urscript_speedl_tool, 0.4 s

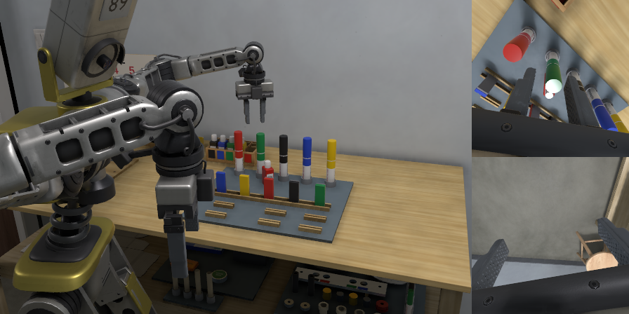R -86 397 629, 0 100 0, 6 0 100, 110. L 42 505 1518, 0 100 1, 99 0 16, 36. Base. Camera 1524, -1 38 92, 100 4 0

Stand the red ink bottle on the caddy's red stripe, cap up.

speedl(in_tool([0.000, 0.000, 0.000, 0.00, 0.00, 0.00]), a=5) # right
rq_move(0) # right
speedl(in_tool([-0.152, 0.035, 0.032, -0.01, 0.00, 0.72]), a=5) # left
rq_move(171) # left
set_base([0.000, 0.000, 0.000])
